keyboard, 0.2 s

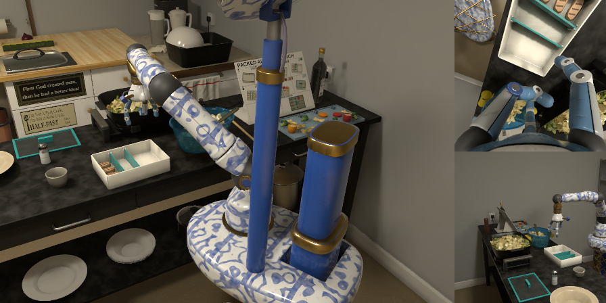R -299 666 1386, 1 100 -1, -51 1 86, 90, tips 0 29 107, 47 27 152, -66 38 148. Base. Camera 1690, 1 50 87, 100 -2 0

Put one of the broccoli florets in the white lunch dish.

> x21 thumb 0 -1 -1 index -4 -2 -2 middle 12 -7 1
